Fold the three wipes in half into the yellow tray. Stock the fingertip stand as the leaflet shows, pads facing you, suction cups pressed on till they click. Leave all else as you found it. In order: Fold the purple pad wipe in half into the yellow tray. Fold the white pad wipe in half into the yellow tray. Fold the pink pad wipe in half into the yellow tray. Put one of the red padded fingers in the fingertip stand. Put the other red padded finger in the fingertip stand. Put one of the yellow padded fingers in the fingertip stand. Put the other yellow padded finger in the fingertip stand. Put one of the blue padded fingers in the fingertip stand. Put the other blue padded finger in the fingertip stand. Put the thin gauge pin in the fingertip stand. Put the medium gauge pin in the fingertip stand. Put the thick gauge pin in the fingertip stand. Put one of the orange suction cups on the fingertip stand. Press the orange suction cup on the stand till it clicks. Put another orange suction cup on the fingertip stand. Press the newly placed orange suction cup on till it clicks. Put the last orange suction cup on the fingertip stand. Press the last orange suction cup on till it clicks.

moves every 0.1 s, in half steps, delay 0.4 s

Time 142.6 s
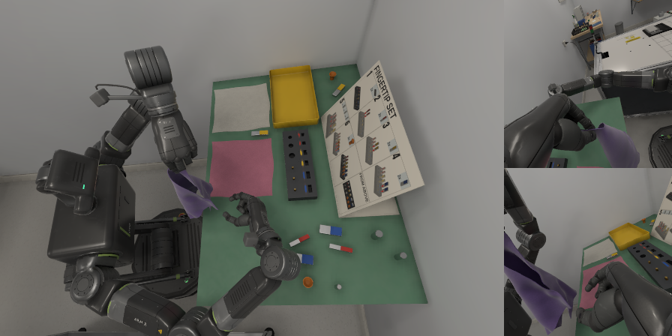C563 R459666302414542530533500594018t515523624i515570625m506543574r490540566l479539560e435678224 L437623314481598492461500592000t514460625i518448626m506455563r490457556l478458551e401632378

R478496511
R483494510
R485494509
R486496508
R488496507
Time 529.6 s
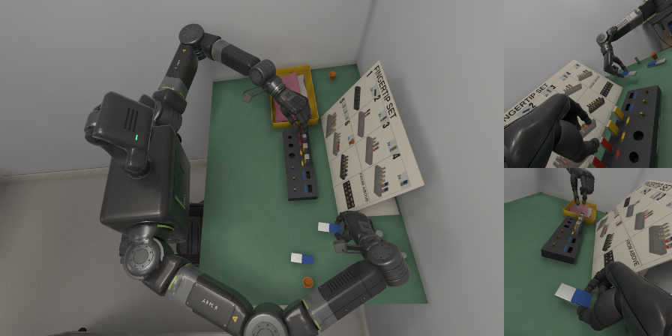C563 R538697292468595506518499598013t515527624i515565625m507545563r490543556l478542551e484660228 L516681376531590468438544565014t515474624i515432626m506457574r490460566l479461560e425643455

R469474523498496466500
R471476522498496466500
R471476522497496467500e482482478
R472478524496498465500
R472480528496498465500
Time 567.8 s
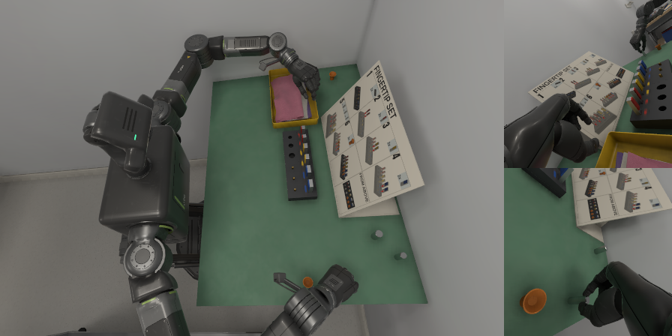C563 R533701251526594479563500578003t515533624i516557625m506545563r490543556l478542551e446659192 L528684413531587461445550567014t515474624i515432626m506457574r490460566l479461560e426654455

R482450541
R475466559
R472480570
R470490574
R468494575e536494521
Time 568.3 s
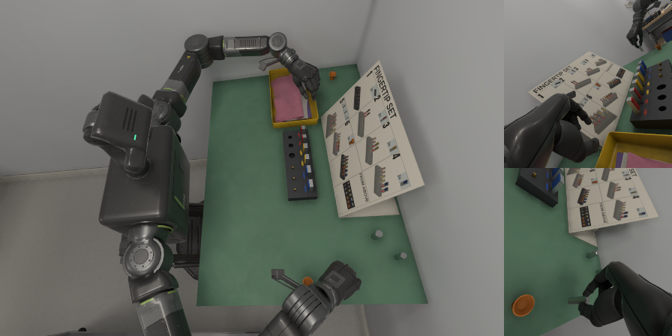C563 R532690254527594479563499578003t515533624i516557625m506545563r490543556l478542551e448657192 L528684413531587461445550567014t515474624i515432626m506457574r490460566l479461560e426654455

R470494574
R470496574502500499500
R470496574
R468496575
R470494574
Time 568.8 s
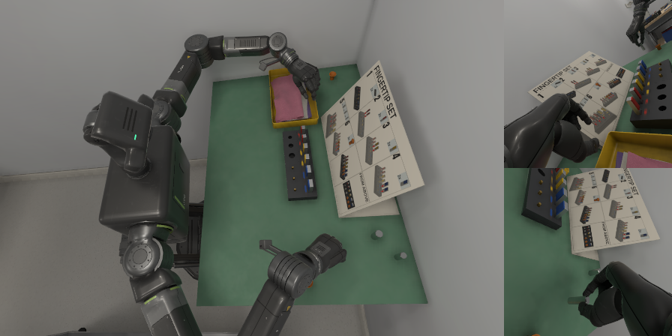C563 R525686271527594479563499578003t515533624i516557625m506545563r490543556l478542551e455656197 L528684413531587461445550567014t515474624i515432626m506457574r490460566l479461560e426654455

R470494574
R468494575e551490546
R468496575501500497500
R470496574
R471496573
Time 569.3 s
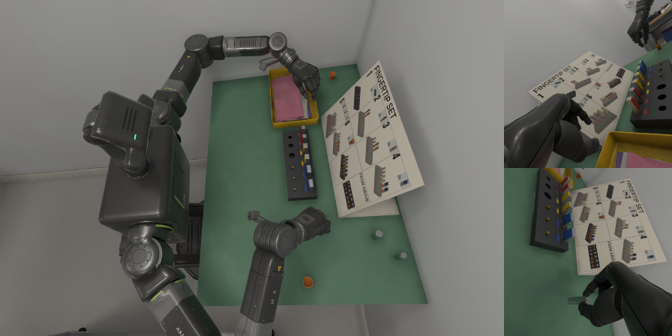C563 R518686289527594480563499578003t515533624i516557625m506545563r490543556l478542551e466656205 L528684413531587461445550567014t515474624i515432626m506457574r490460566l479461560e426654455

R474494574
R478496576 L499498498
R482496576t502513496
R486498578e539490581
R491498578502500499500e534488580
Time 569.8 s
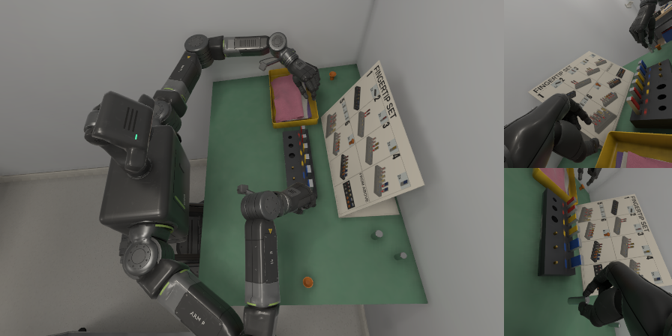C563 R511685307528594480563498578003t515533624i516557625m506545563r490543556l478542551e478654218 L528684413531587461445550567014t515474624i515432626m506457574r490460566l479461560e426654455

R493498579
R496498579
R496498579
R497498576
R495498578
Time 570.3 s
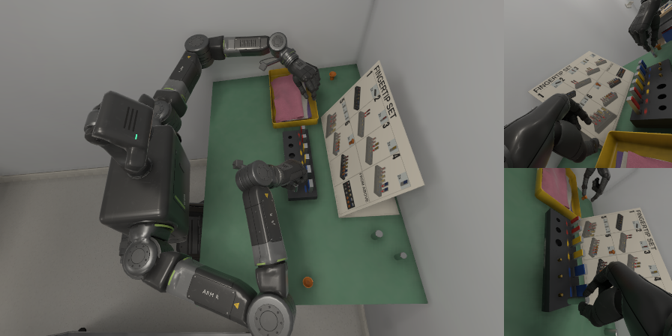C563 R508685326528594480563498578003t515533624i516557625m506545563r490543556l478542551e488652237 L528684413531587461445550567014t515474624i515432626m506457574r490460566l479461560e426654455

R496498579
R496500579e504492581
R497500576e499488577
R497498576e497492576
R496498572
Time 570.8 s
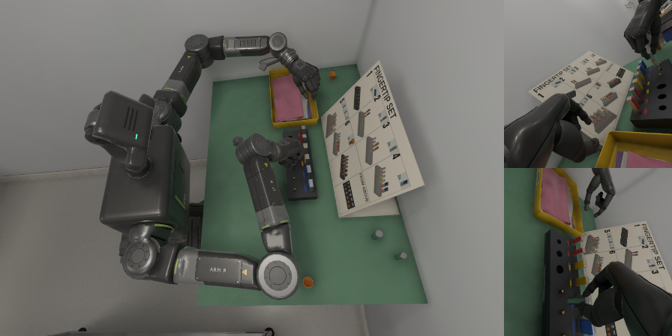C563 R507685346528594480563498578003t515533624i516557625m506545563r490543556l478542551e493651257 L528684413531587461445550567014t515474624i515432626m506457574r490460566l479461560e426654455

R496502568e491496571
R499504561e488478558
R499508557e488478554
R501512548e488488549
R501514541
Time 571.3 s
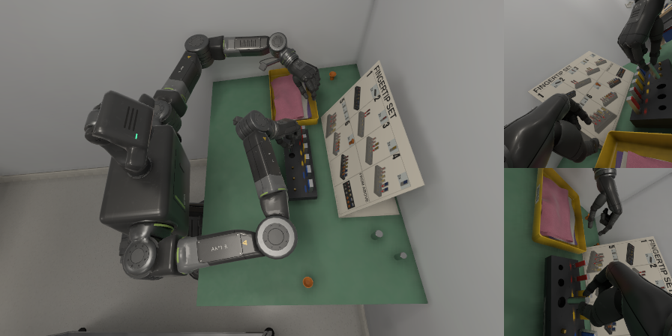C563 R507686365528594480563498578003t515533624i516557625m506545563r490543556l478542551e493650276 L528685413531587461445550567014t515474624i515432626m506457574r490460566l479461560e426654455

R503514536
R501514530
R500512523
R500508519
R500504512
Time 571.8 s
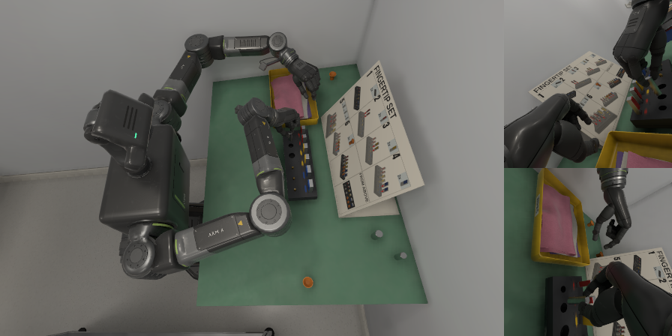C563 R507689378528594480563498578003t515533624i516557625m506545563r490543556l478542551e490647288 L528684413532587461445550567014t515474624i515432626m506457574r490460566l479461560e426654455

R499500505
hold
hold
R498498497
hold
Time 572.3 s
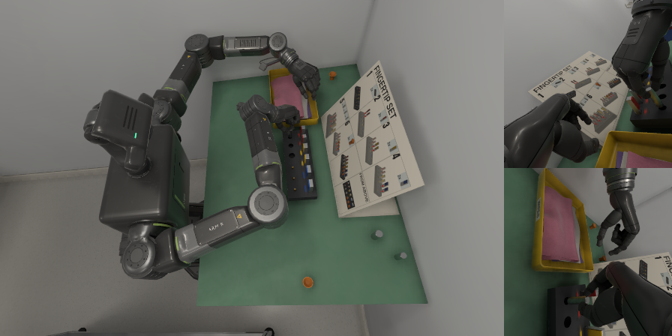C563 R508692383528594480563497578003t515533624i516557625m506545563r490543556l478542551e488649294 L528684413531587461445550567014t515474624i515432626m506457574r490460566l479461560e426654455

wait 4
R498496497
hold
hold
hold
R498498497
R495500496
R495502496
hold
hold
hold
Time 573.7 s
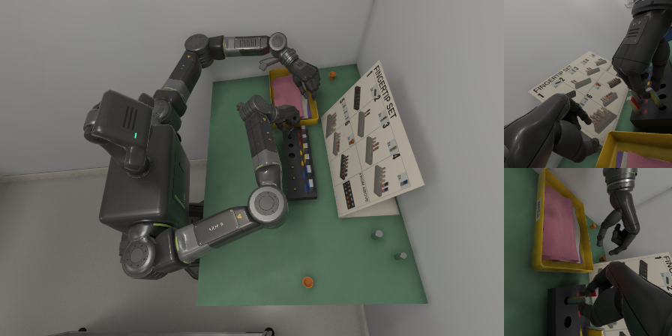C563 R508692383528594480563497578003t515533624i516557625m506545563r490543556l478542551e488649294 L528684413531587461445550567014t515474624i515432626m506457574r490460566l479461560e426654455

hold
R497498499
R497500499
R497502499
R499502498
R499502498
R499502498
hold
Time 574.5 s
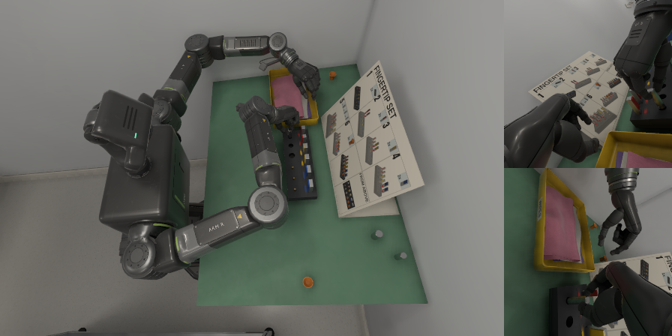C563 R507693383528594480563497578003t515533624i516557625m506545563r490543556l478542551e488649294 L528684413531587461445550567014t515474624i515432626m506457574r490460566l479461560e426654455

R499500498
R498502497
R498504497
R498504497
R499504498
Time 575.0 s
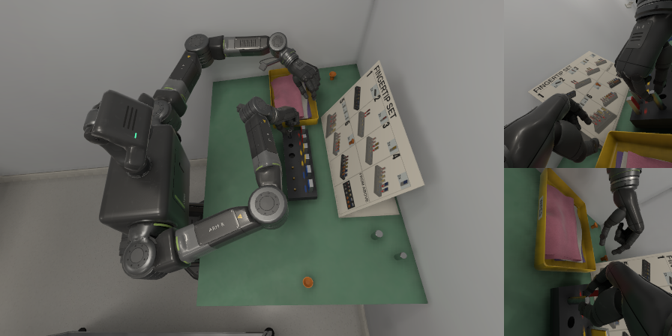C563 R507694383528594480563497578003t515533624i516557625m506545563r490543556l478542551e488650294 L528684413531587461445550567014t515474624i515432626m506457574r490460566l479461560e426654455

R497506499
R497506499
R496504498
R498504497
R498504497
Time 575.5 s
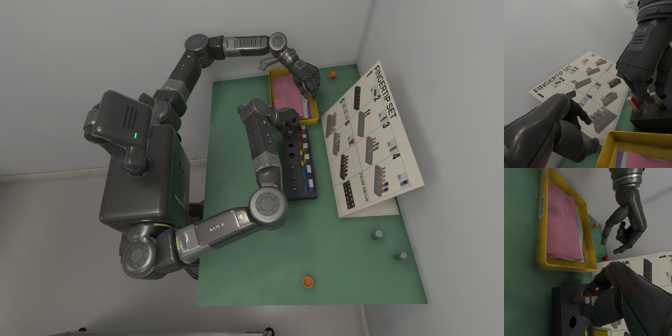C563 R507695383528594480563497578003t515533624i516557625m506545563r490543556l478542551e489651294 L528684413531587461445550567014t515474624i515432626m506457574r490460566l479461560e426654455

R499506498
R499506498
R499504498
R498504497
R498504497
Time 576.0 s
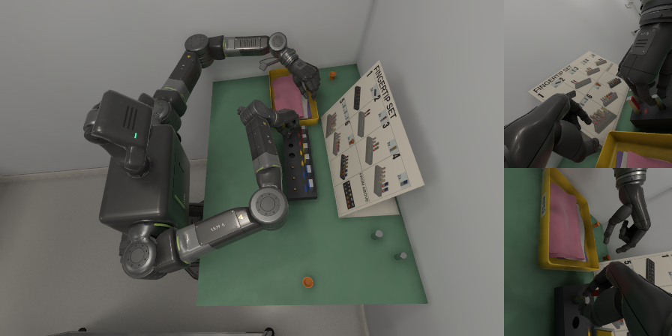C563 R507697383528594480563497578003t515533624i516557625m506545563r490543556l478542551e489652294 L528684413531587461445550567014t515474624i515432626m506457574r490460566l479461560e426654455

hold
R499496498
hold
hold
hold
hold
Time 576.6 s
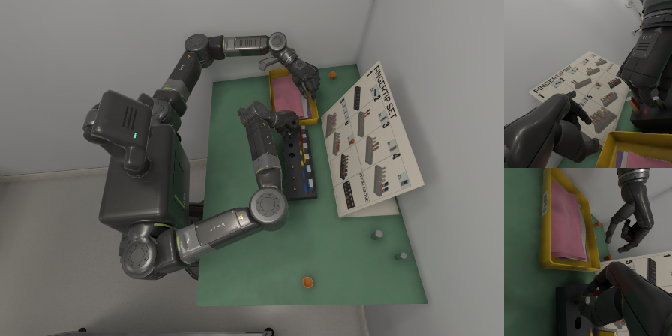C563 R507698383529594481563497578003t515534624i516557625m506545563r490543556l478542551e489653294 L528684413532587461445550567014t515474624i515432626m506457574r490460566l479461560e426654455

hold
Rt501508498i501492498
Rt500501500i500499500
Rt500499500i500501500
Rt500499500
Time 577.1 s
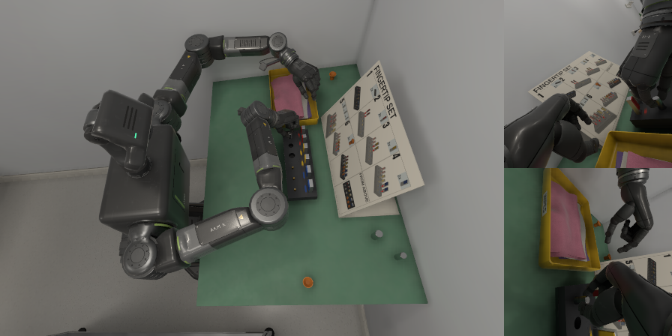C563 R507698383528594480563497578003t515533624i516557625m506545563r490543556l478542551e489653294 L528684413531587461445550567014t515474624i515432626m506457574r490460566l479461560e426654455

Rt500498500i500502500
Rt500498500i499502500
Rt500493500i499509500m500499503r500498502l500499502
Rt500494500r500499504l500499503
Rt500497500m500499507r500497505l501497504
Rm500499504r500499506l501499505
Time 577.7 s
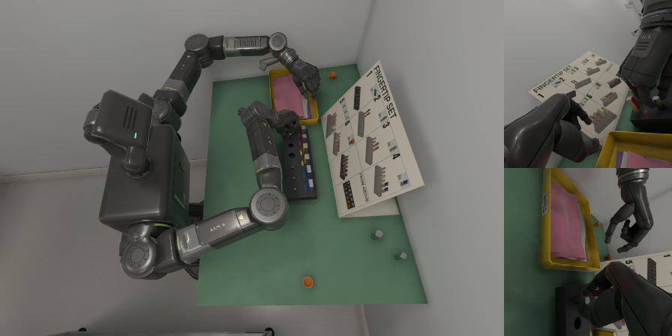C563 R507698383528594480563497578006t515531624i516559626m506545563r490543556l478542551e489653294 L528684413531587461445550567014t515474624i515432626m506457574r490460566l479461560e426654455

Rr500500504
Rm500500502r500501503l500500503
Rr500500502
Rm500500502r500500502
Rm500500502l500500501
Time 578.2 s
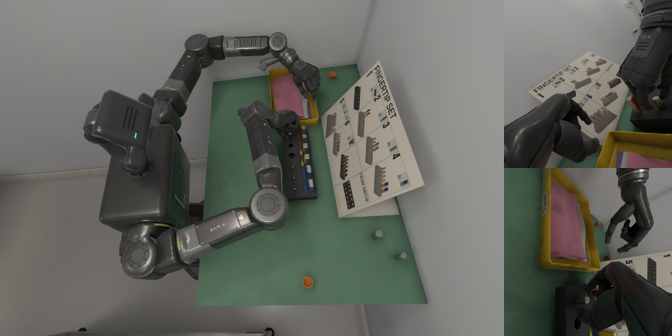C563 R507698383528594480563497578016t515525624i515568626m506544569r490540562l479539556e489653294 L528684413531587461445550567014t515474624i515432626m506457574r490460566l479461560e426654455

Rm500500502r500500501
Rm500500502
Rm500500502
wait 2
R496480498
R495460496
R494444485
R495444468e505456476
R496458442e511452452
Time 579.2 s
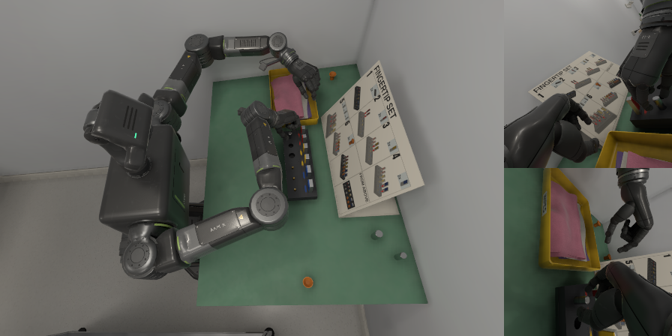C563 R507698383528594480563497578015t515525624i515568626m507543574r490541566l478539559e489653294 L528684413531587461445550567014t515474624i515432626m506457574r490460566l479461560e426654455

R498476422e515464431
R500492409e516486421
R500494407e513492416
R500494407
R500494409
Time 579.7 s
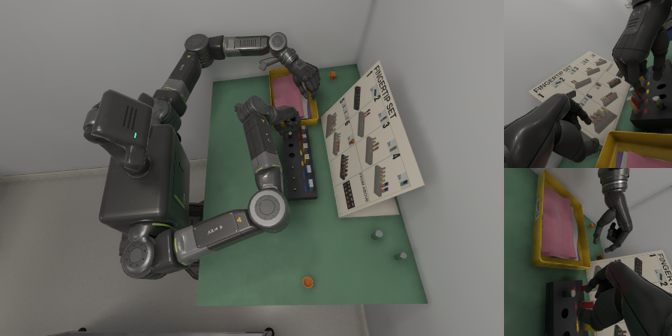C563 R507688378529594481563497578015t515526624i515568626m507543574r490541566l478539559e490645289 L528684413532586461445550567014t515474624i515432626m506457574r490460566l479461560e426654455

R498494410
R499494408e498516415
R500494407
R501494408
R500492409
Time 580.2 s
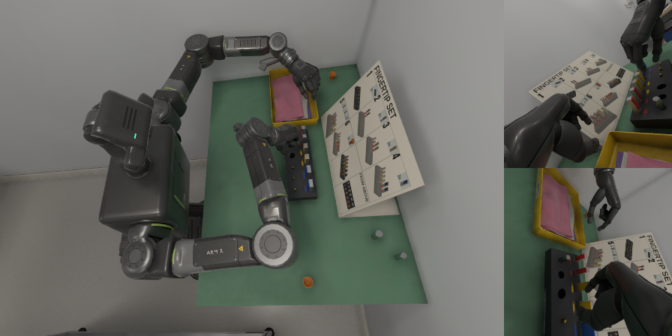C563 R507686354529594481563497578015t515526624i515568626m507543574r490541566l478539559e493643264 L528684413531587461445550567014t515474624i515432626m506457574r490460566l479461560e426654455

R500492409
R504494409
R509496411498500501500
R517496411e460502414
R525496413497498499500e456502414
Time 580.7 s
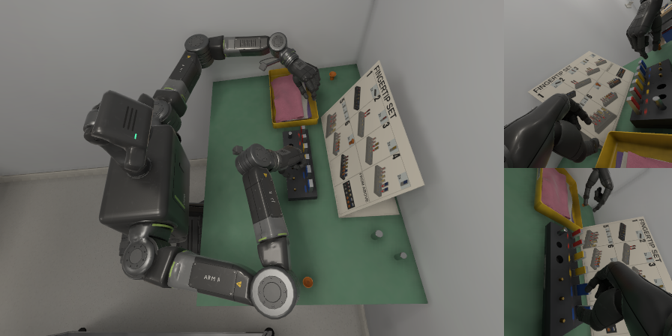C563 R508685335529594481563497578015t515526624i515568626m507543574r490541566l478539559e491646246 L528684413531587461445550567014t515474624i515432626m506457574r490460566l479461560e426654455

R534496417e455504424
R543496423499496498500
R552496427499496498500
R555498428497496499500
R557498428497496499500
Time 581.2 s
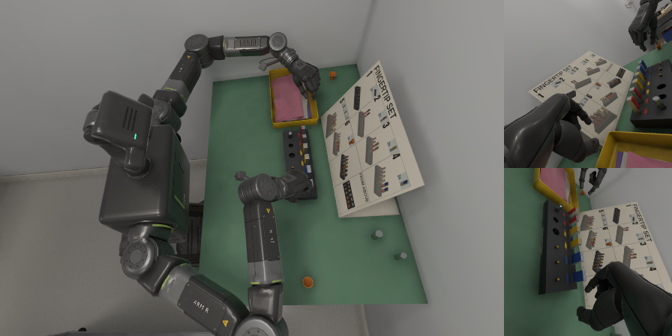C563 R511684313529594480562497578015t515526624i515568626m507543574r490541566l478539559e482647225 L528684413531587461445550567014t515474624i515432626m506457574r490460566l479461560e426654455

R557498431499496498500
R558498430498496497500
R557500431
R561500434498496497500
R564502439499496498500e489500490
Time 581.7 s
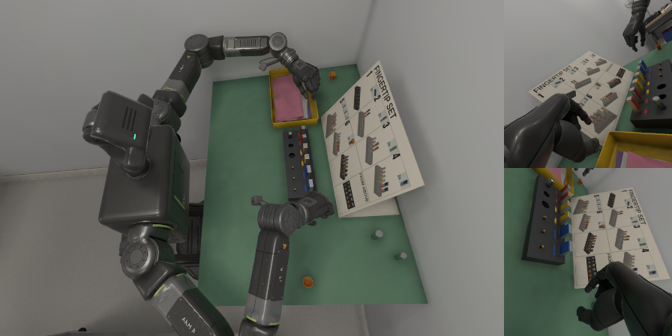C563 R523684296530593479560499580015t515526624i515568626m507543574r490541566l478539559e473650211 L528684413531587461445550567014t515474624i515432626m506457574r490460566l479461560e426654455

R571506448499496498500
R575508458496496498500
R578512470496496498500
R579512481498496497500
R576516487499496498500
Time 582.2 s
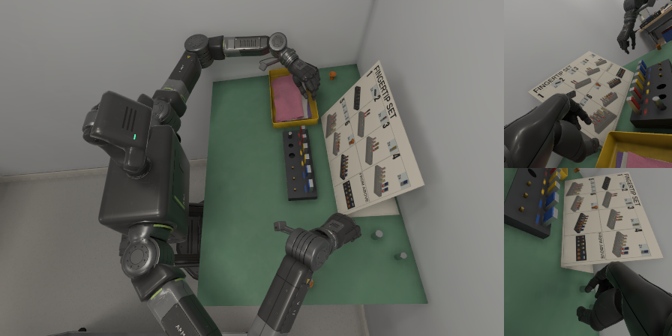C563 R538685280532592479557499582015t515526624i515568626m507543574r490541566l478539559e467651206 L528684413531587461445550567014t515474624i515432626m506457574r490460566l479461560e426654455

R574516491
R566514493498498497500
R560512495498498497500e530502538
R554510496
R546508496499498498500
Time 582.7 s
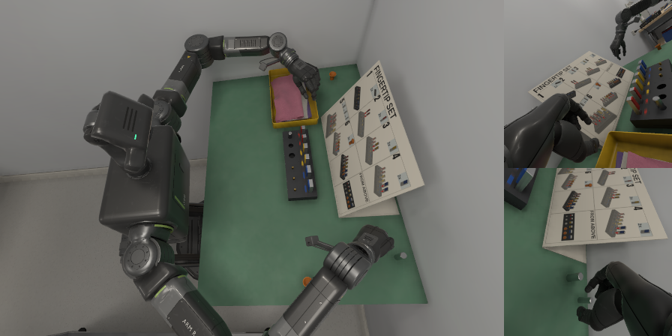C563 R558688274534592479554500584015t515526624i515568626m507543574r490541566l478539559e473653211 L528684413531587461445550567014t515474624i515432626m506457574r490460566l479461560e426654455

R540508497
R535506496499498498500
R528504497
R520504498499498498500
R511500498
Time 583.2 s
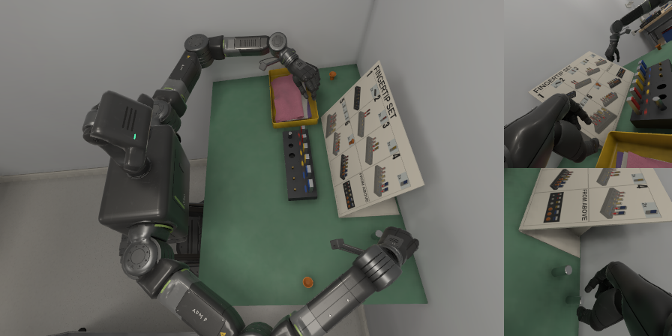C563 R572692273535591478553500585015t515526624i515568626m507543574r490541566l478539559e480654220 L528684413532587461445550567014t515474624i515432626m506457574r490460566l479461560e426654455

hold
R499498498
hold
hold
hold
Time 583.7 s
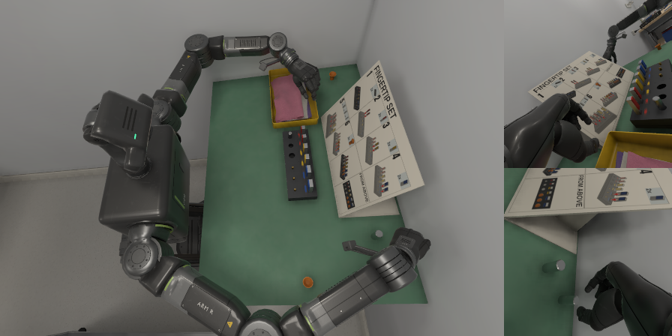C563 R579693272536591478551501586015t515526624i515568626m507543574r490541566l478539559e483655226 L528684413531587461445550567014t515474624i515432626m506457574r490460566l479461560e426654455

R499504498502500499500
R501508497
R502514496
R504514495
R503516498
R501516497
R499516498
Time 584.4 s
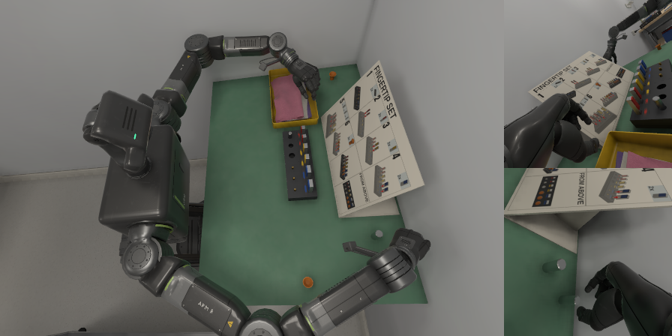C563 R580695272536591478551500586015t515526624i515568626m507543574r490541566l478539559e483656226 L528684413531587461445550567014t515474624i515432626m506457574r490460566l479461560e426654455

R499514498
R497510499
R497508499
R497506499
R499504498
